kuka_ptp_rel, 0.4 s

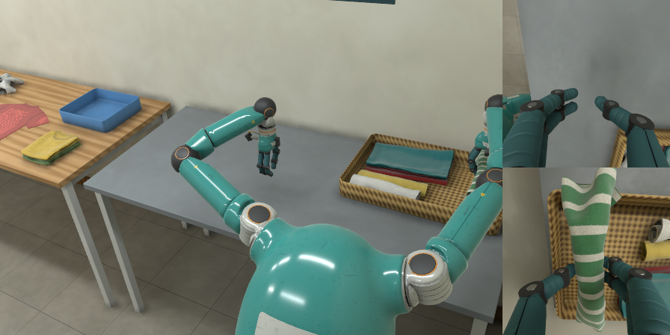R joints 132 51 -79 36 97 -105 -79, 680 -272 158, 1 1 -100, -9 100 1, 25, tips 0 -21 146, 12 21 147, -12 22 147. L joints 126 105 -70 112 -67 105 40, 424 373 162, 1 0 -100, 100 1 1, 24, tips 0 21 146, 12 -20 146, -12 -20 147. Torso joints 331. Base. Camera -803 -375 1153, 69 46 -56, 50 -86 -10

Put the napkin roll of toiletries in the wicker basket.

R: PTP_REL {A1 -1.65, A2 -6.37, A3 -0.60, A4 -15.00, A5 -2.15, A6 2.08, A7 -6.25}
R: GRIP(10.5)
L: GRIP(24.5)
